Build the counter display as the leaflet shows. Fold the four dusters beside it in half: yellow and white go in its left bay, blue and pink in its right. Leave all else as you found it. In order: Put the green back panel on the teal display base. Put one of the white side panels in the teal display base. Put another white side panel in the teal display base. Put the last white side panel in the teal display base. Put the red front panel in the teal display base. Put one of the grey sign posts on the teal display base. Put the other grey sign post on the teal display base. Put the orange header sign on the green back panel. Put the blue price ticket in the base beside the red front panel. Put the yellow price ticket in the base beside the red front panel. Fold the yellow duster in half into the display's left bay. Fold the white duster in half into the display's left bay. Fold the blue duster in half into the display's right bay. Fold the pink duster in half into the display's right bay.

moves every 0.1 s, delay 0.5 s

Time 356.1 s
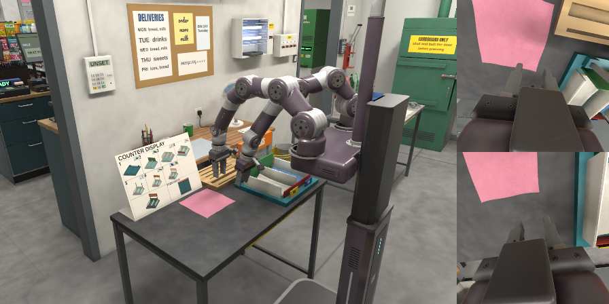C522 R509677587482597516565499576040e570571589 L484678609499600501565500576040e520566580

hold
hold
hold
hold
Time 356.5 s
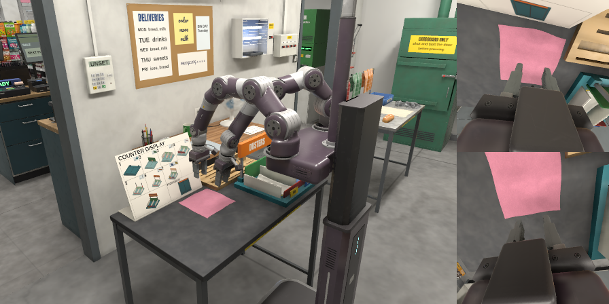C522 R488677587482597516565499576040e547570589 L462679609499600501565500576040e498566580

hold
hold
hold
hold
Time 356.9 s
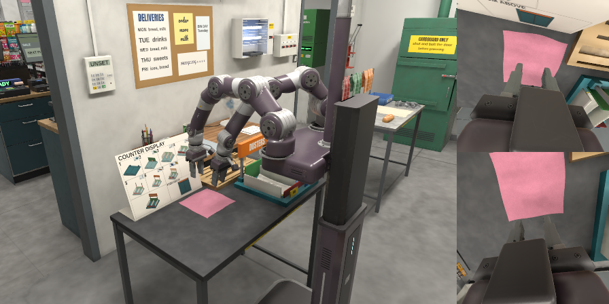C522 R486676587482597516565500576040e543570588 L461678609499600501565500576040e493566580

hold
hold
R501503500 L501503500
R501508500 L501508500
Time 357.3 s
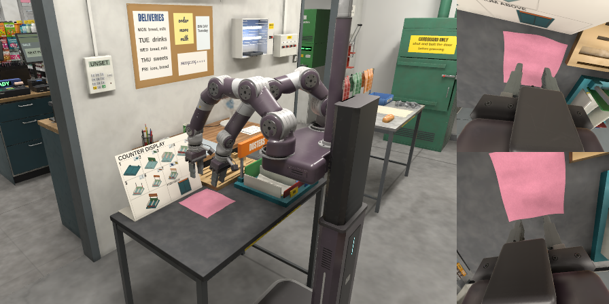C522 R485677587482597516565499576040e542571589 L459678609499600501565500576040e493566580

R501515500 L501515500
R502522500 L501521501
R503528501500501500500 L501528501500501500500
R502531501 L501532501
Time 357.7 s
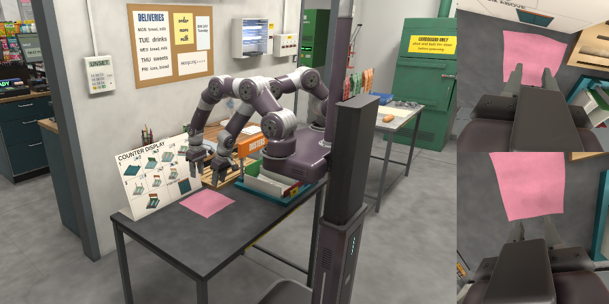C522 R485677587482597516565500576040e542571588 L460678609499600501565500576040e493566580

R502533500499501501500 L501533500500501501500
R502532500499501501500 L501532500
R503528500 L502527501
R502522500 L502522501
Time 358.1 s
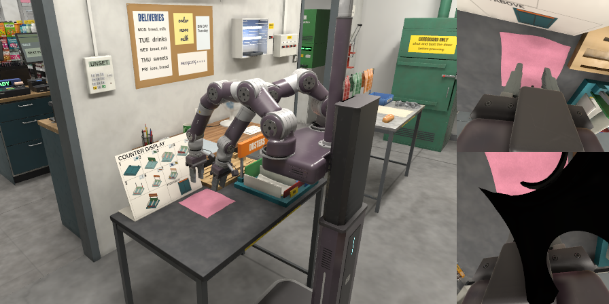C522 R485685587482597516566499576040e541576588 L460686609499600501565500576040e492571581

R501516500 L501516500
R501512500 L501513499
R502508500 L501508500
R502505500 L501504500
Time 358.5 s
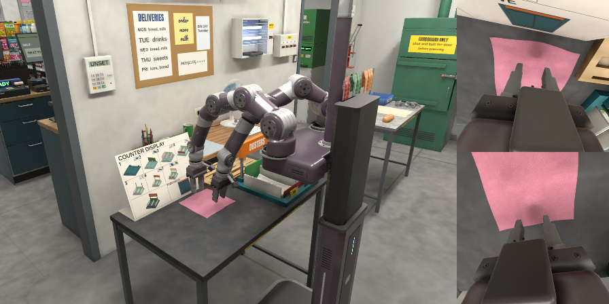C522 R486699587483597516567500574040e539588588 L460701609499600500566500575040e490584583

L502501500
hold
hold
hold
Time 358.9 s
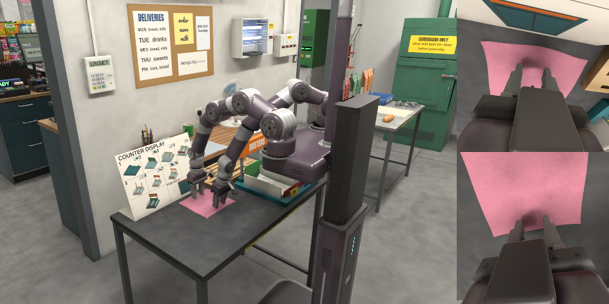C522 R486706587482597516567500574040e538595588 L460708609499600501566500575040e489592583

R501500500 L500500500
R501502500 L500501501
R500503501 L501502501
R500502501 L501502501
R501502501 L501502500
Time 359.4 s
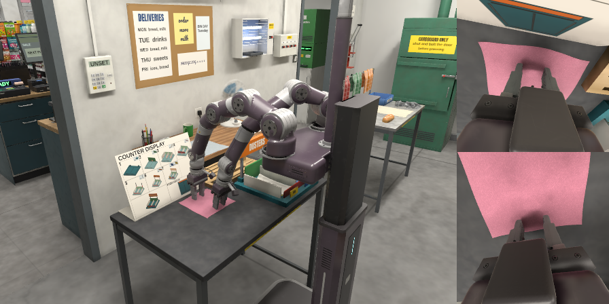C522 R486707587482597516567500575040e538597588 L460709609499600501566500575040e490593583

R501502500 L501502500
hold
hold
R501502500500501500492 L501501500500501500490
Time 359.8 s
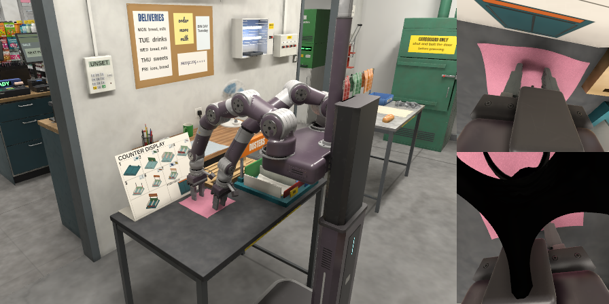C522 R485708587482597516567500575040e538598588 L460710609499600501566500575040e489594583

L501501500500501500490
R502501501 L501501499500500500503
hold
hold
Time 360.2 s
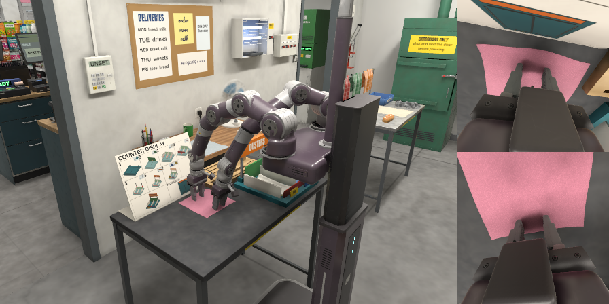C522 R485708587482597516567500575040e538599588 L460710610499600501566500575040e489595583

R502502501500500500494 L502501500500500500492
hold
hold
hold
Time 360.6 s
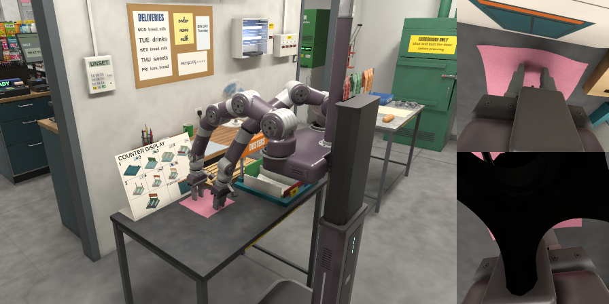C522 R485708587482597516567500574032e538599588 L459710610499600501567500574034e489595583

R502501501500500500493 L501501499500500500494
hold
L502501500
R502502500501500500494 L502501500500500500494
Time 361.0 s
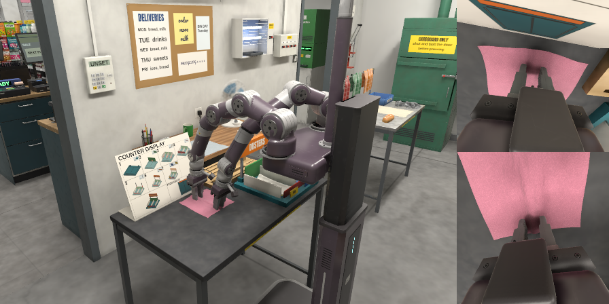C522 R485708587482597516567500574027e538599588 L459710610499600501567500574026e489595583

hold
hold
R502502501
R502502501500500500494 L502501499500500500494
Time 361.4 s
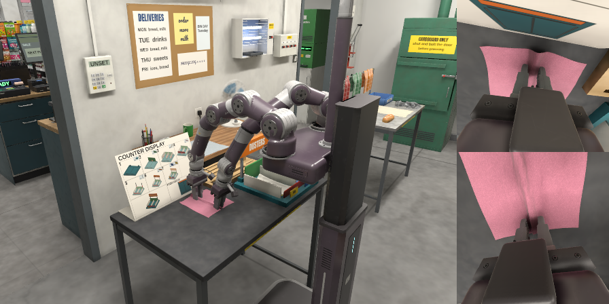C522 R485708587482597516567500574020e538599588 L459710610499600501567500574021e489595583

hold
hold
hold
R502502501500500500495 L502501500500500500495
